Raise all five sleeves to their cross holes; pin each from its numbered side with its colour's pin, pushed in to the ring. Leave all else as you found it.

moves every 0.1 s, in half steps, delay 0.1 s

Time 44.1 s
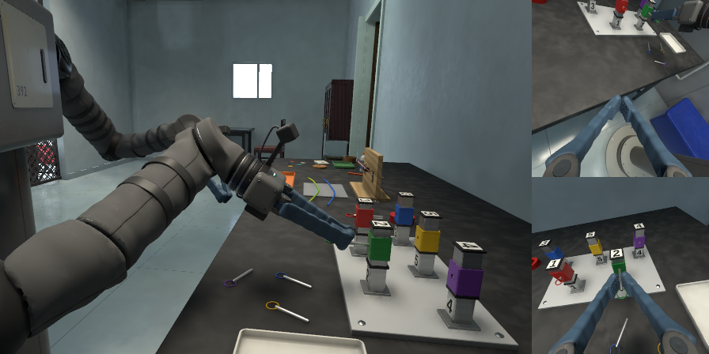C512 R536551371586550490488500401004e445543305 L478560453546564439434478428000e374536528

R500498500501500494500
R500498500501500494500
R500500500499500494500
hold
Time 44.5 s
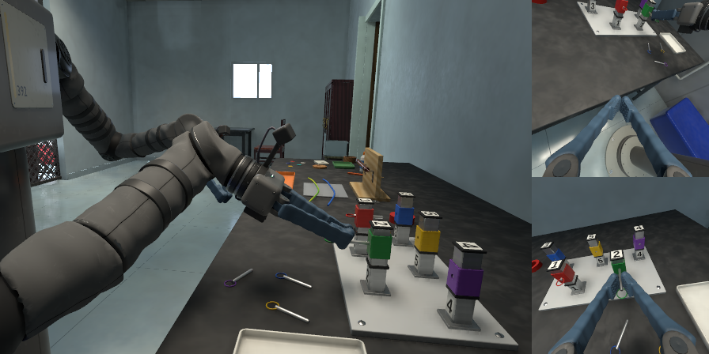C512 R536551371588547490488500401004e444543304 L478560453546564439434478428000e374536528

hold
hold
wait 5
R500500500500502498500
R502500500
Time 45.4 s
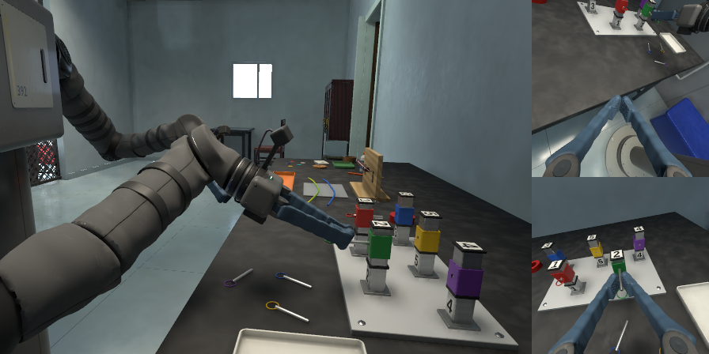C512 R536551371588546489488500401004e444543304 L478560453546564439434478428000e374536528

R504500499
R506500499
R508500498
R510500498
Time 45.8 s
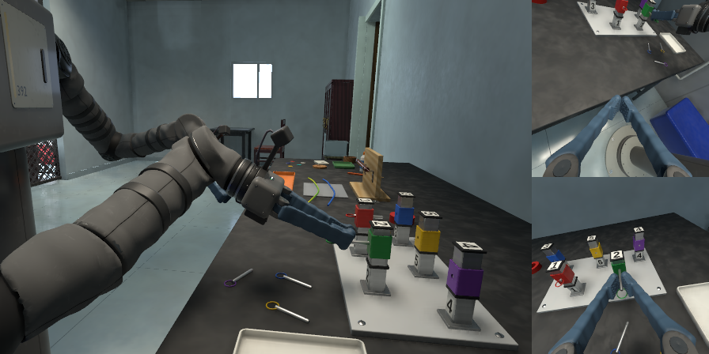C512 R536551371589545489487500401004e444543305 L478560453546564439434478428000e374536528

R512500497
R512500497
R512498497
R512498499
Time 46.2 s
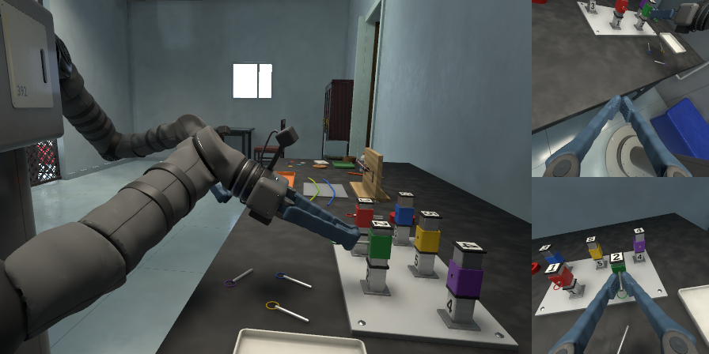C512 R538551370588545489487500401004e445543305 L478560453546564439434478428000e374536528

R512500499
R512500499
R510500498
R508500498
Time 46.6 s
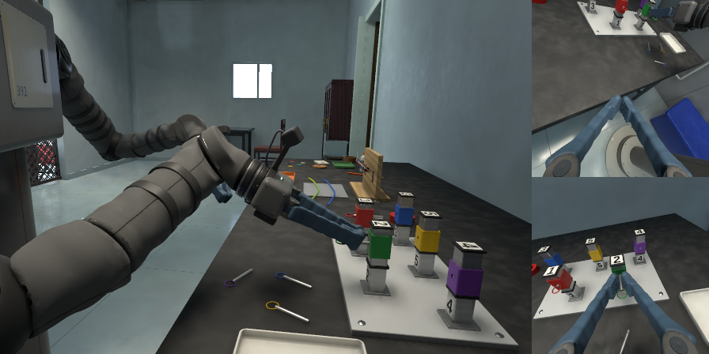C512 R540551370588545489487500401004e446542305 L478560453546564439434478428000e374536528

R510500498
hold
hold
hold
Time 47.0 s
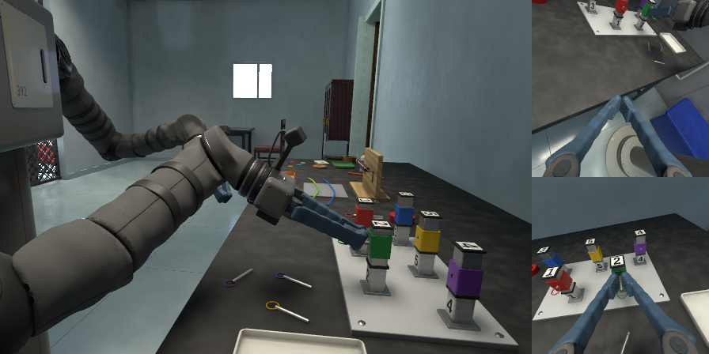C512 R541551370588545489487500401004e447542305 L478560453546564439434478428000e374536528

hold
R504500499500500500523
hold
hold
hold
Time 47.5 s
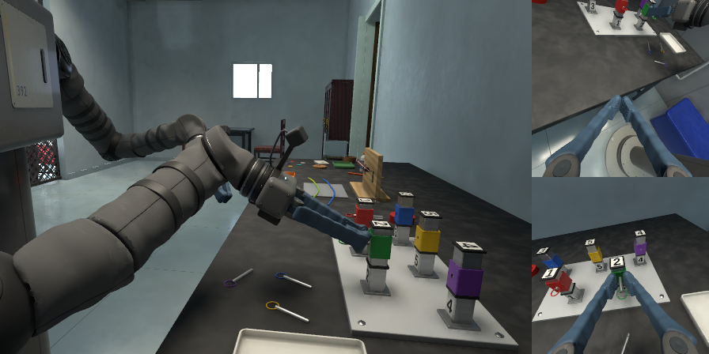C512 R541551370588545489487500401029e447542305 L478560453546564439434478428000e374536528

R496500501
R486502501
R470504503
R450512507500500498500
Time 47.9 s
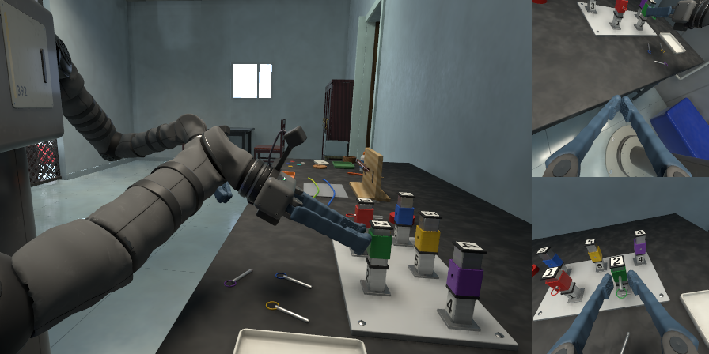C512 R539551370588545489487500401029e446542305 L478560453546564439434478428000e374536528

R438520508499498496500
R440522508499498494500
R452520507
R470512505
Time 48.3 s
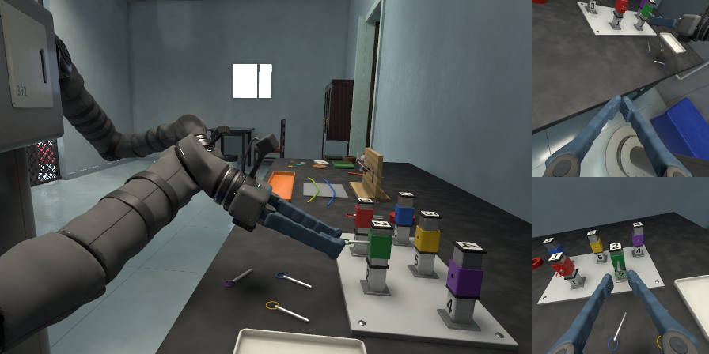C512 R530555371590543489488500401029e440545303 L478559453546564439434478428000e374536528

hold
hold
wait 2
R504500499500500500471
R508500498
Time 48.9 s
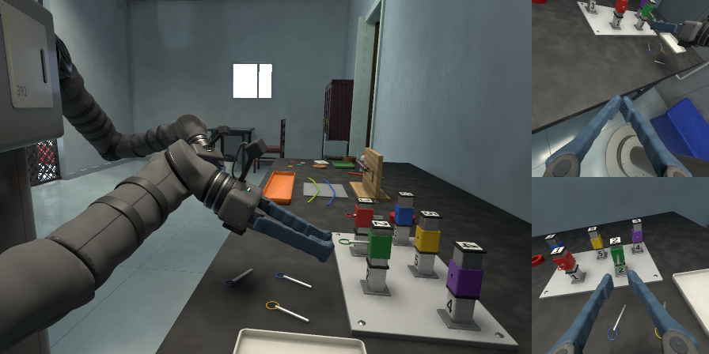C512 R528555372590543489488500401029e439546303 L478560453546564439434478428000e374536528

R512500497e511490495
R512500499
R514500499
R514500499
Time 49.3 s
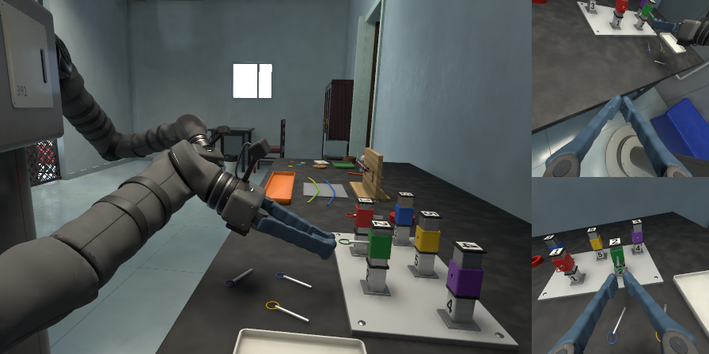C512 R530555371590543489488500401000e441545303 L478560453546564439434478428000e374536528

R514500499
R514500499
R514500497
R516500496
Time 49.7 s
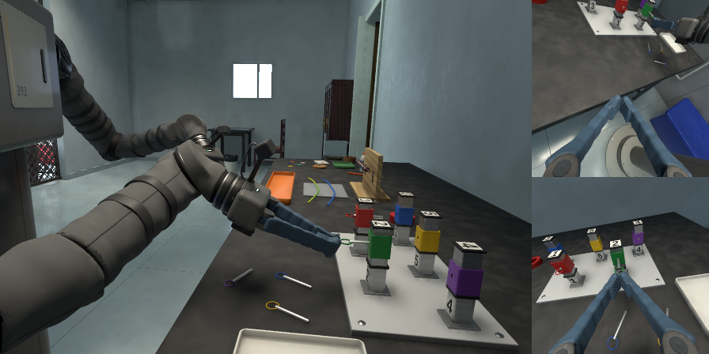C512 R532555371590543489488500401000e442544303 L478559453546564439434478428000e374536528

R518500496
R520500497
R524500497
R524500497
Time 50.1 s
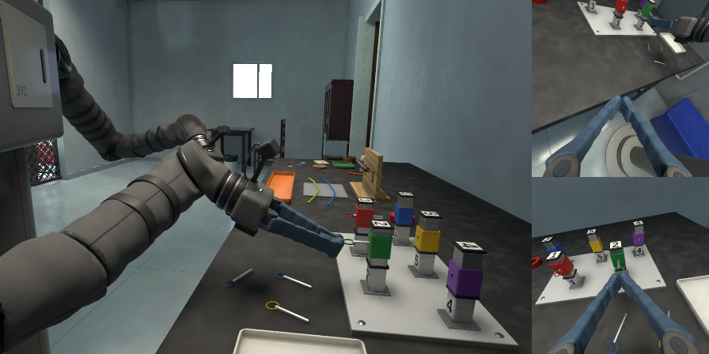C512 R533555371590543489488500401000e443543303 L478559453546564439434478428000e374536528

R520500497
R519500495
R519500495
R519500495
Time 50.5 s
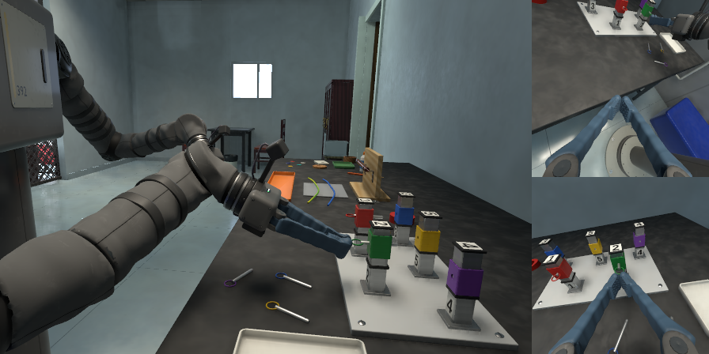C512 R536555371590543489488500401000e444543303 L478559453546564439434478428000e374536528

R516500496
R512500497
hold
hold
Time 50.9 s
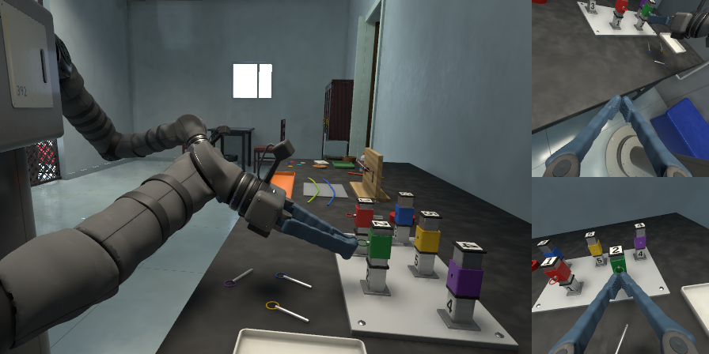C512 R538555370590543490489500401000e444542303 L478559453546564439434478428000e374536528

R496494499500500500514 L509502484498500500500e511514485
R484492502500502502518 L517504465496500501500
R468496503503506512500 L528506436494498501500
R457504508507512521500 L537506413492496502500
R455514508509516529500 L547508393490496502500
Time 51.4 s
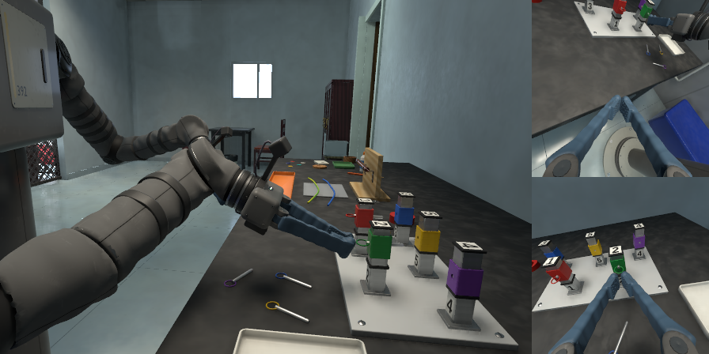C512 R534554371588546488487500401023e443545305 L481560446546563437435476428000e380541522

R457522510510520533500 L552508379488496503500
R463526509508520535500 L555510372488494503500e572548405
R467528508509522537500 L554510370488494503500e571546397
R469530507509522537500 L554510368488494503500e565540392
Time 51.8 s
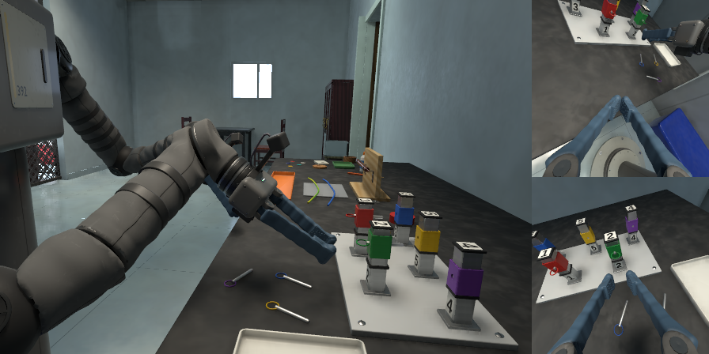C512 R527558372576562482476502403024e440552319 L490562426546559434437470428000e393549507

R471530509511522537500 L556508370488494503500e563532391
R471528509510520535500 L556508368488494503500e559526390
R475526506509518531500 L556510370488494503500e554520389
R479520507505512523500 L552510379488494503500e547514393
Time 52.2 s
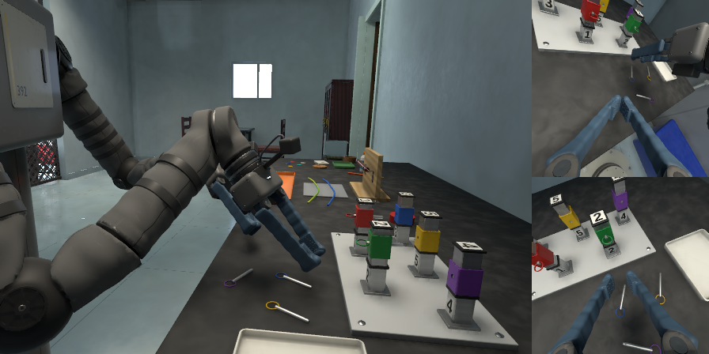C512 R522563373559578479464502407024e437557337 L500564403547556431440463429000e404554488

R484514504504508518500 L546508391488496503500e539508401
L537506411492496502500
R496504501501504504500 L528506434494496501500
L516504463
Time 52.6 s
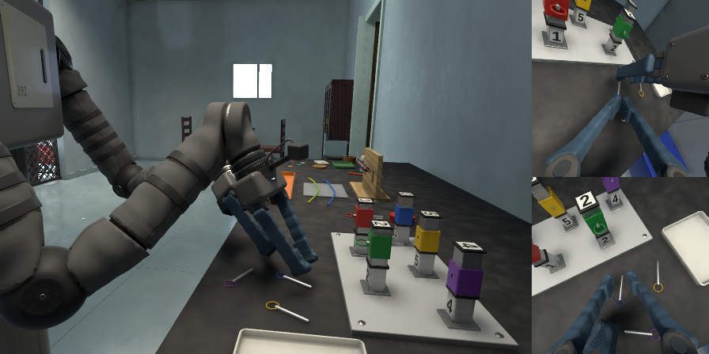C512 R520565374550584478459500409024e435558344 L508565385547552429442458430000e410554474

L507502484
hold
hold
hold
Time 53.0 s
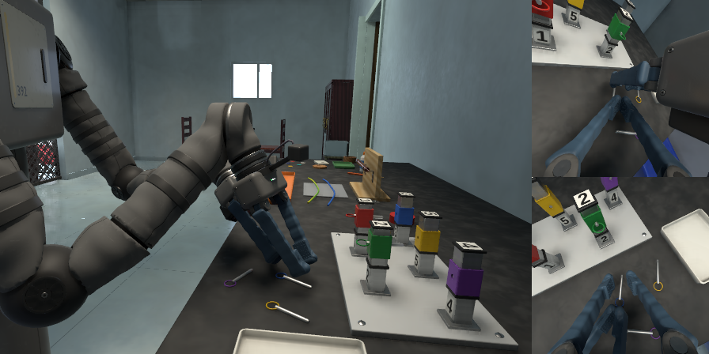C512 R520565374549584478458500409024e435558345 L509565382548552429443457430000e410554472

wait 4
R507510496 L505510495
R513520495498498500496 L508520492
R518530498 L508528490
R515534505 L504530493
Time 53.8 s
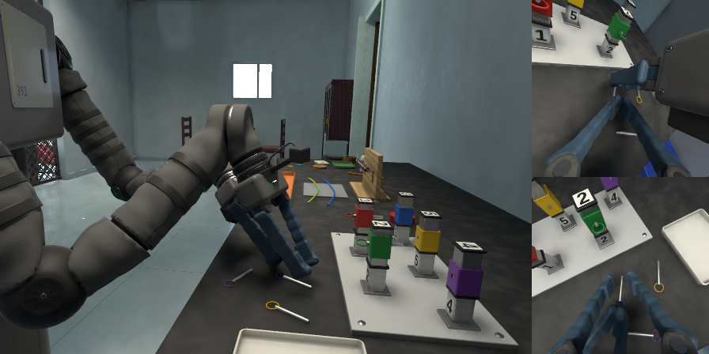C512 R521567374549584477459500409024e436558342 L510567381548552429443457430000e410555470

R517526510 L501520498
R518516514
R515506511
L500506500500500500500
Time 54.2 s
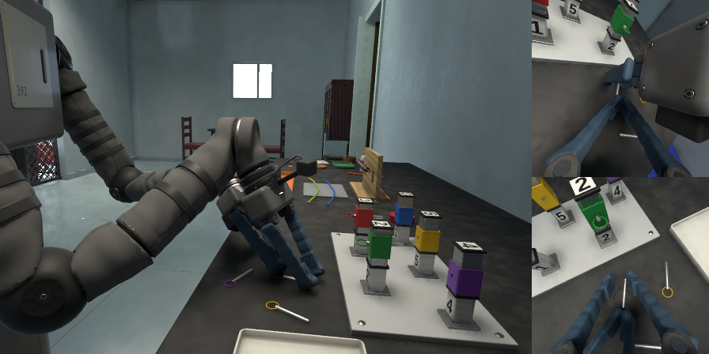C512 R524571375549584477459499409022e439556340 L510570380548552429443457430000e410555470

hold
hold
hold
R500502500500500500480
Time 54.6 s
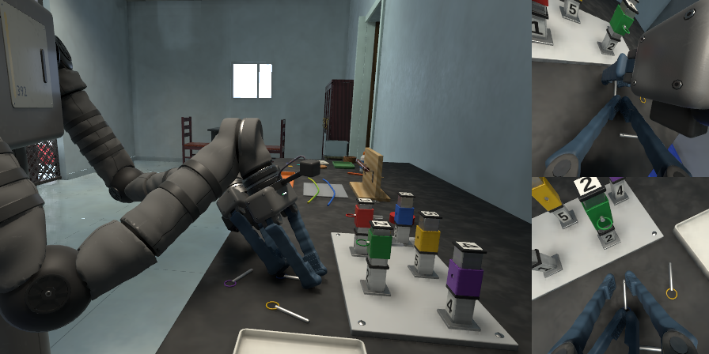C512 R525572376549584477459499409020e439556340 L510570380548551429443457430000e410555470

hold
hold
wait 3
L497496503
L494486510
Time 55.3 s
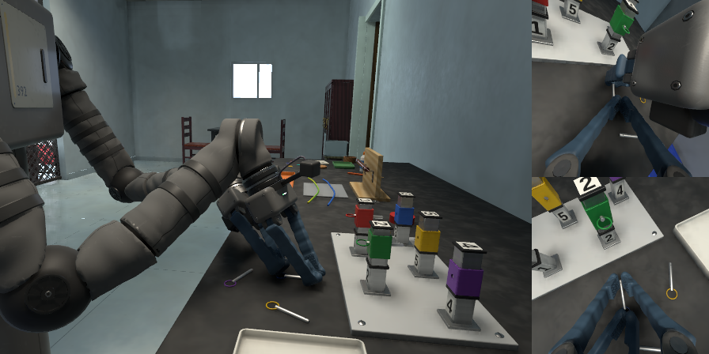C512 R525572376549584477459499409004e439556340 L510570380548551429443457430000e410555470

L484474526
R500498500 L476466547502502500500
R500488502 L469466571505506497500
R501476506500498498500 L472468591513510493500
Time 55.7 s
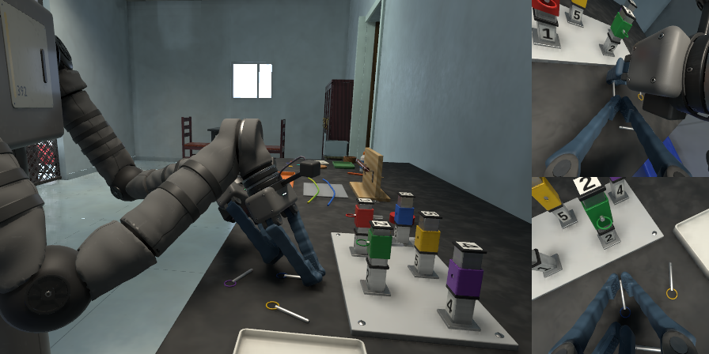C512 R525571376549584477459499409004e439556340 L507565387548552429442459430000e408555477

R512464526499494496500 L473470607519514492500
R526460549499490494500 L478470616522518491500e498464605
R541468579498486492500 L479472622522518491500e494456606
R549480597498482490500 L479472624524520488500e491452605
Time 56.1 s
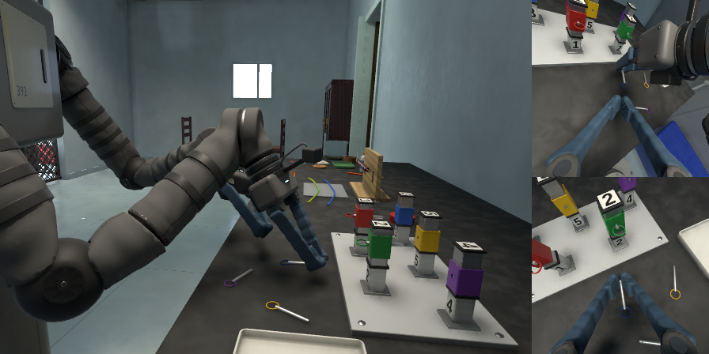C512 R528565383553582479464500407004e443554345 L502560406545558432434470431000e407549494

R556490608497478488500 L479472624524520488500
R559492612499476486500 L479470624524520488500
R559492614499474486500 L479472624524520490500
R557494614499476486500 L479472622524518490500
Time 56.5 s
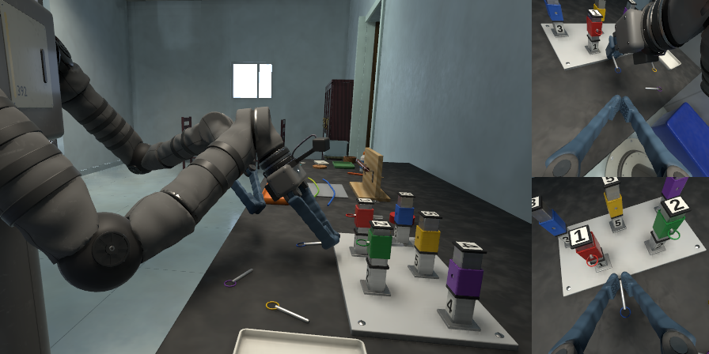C512 R538564402561578484476500403004e454546350 L499555427542564436425485436000e404540512

R553496607499476488500 L481474613522518491500
R546502594500480490500 L483476603521516491500
R533512564500484492500 L486480579515512492500
R518522535 L491486558511510495500e482474531
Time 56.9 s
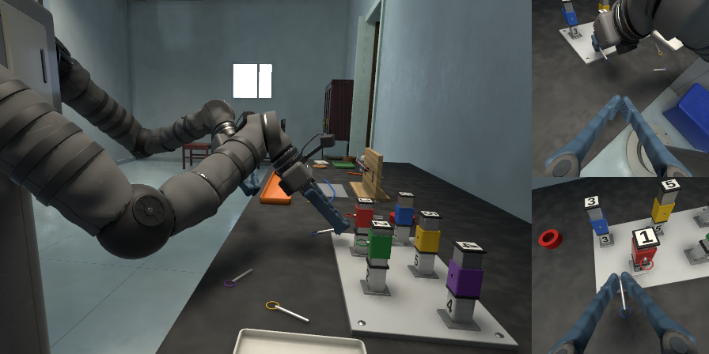C512 R546564418567574490487499401004e461539356 L495551445540569440419497442000e400530525

R508520515 L495492532
hold
hold
hold
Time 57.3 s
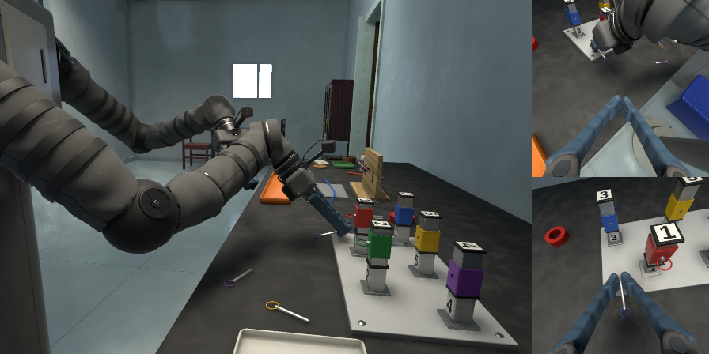C512 R547566420568573492489500401004e461538355 L495550449539571441417499444000e399528526

hold
R500504500
R498510499500502498500
R498514499501502496500
R498514499501502496500
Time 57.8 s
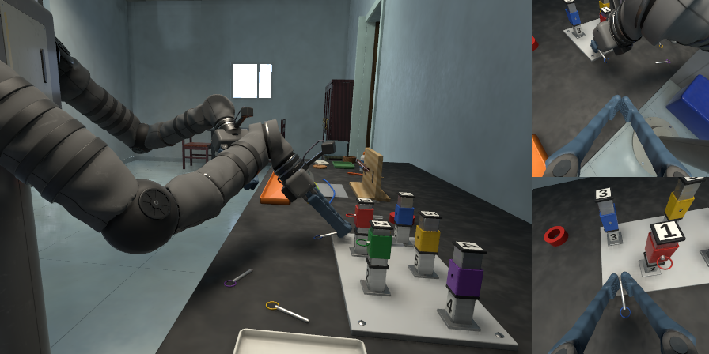C512 R547568420568573492488500401004e461539355 L495550449539571441417499444000e399528526

R500508500
R500504500500500500510
R500502500500500500506
hold
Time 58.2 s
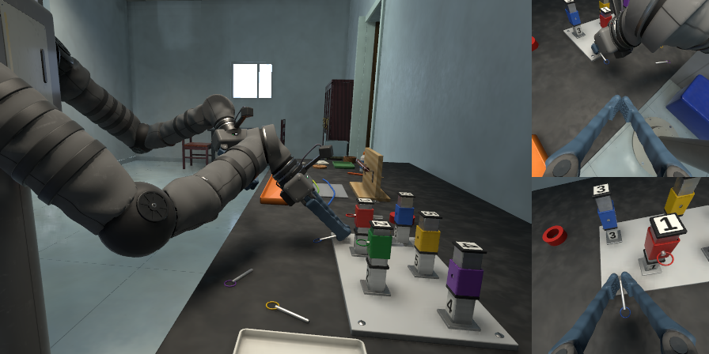C512 R547569420569572492488500401004e461539355 L495550449539571441417499444000e399528526

hold
hold
R498500500499500496500
R494498501498500490500
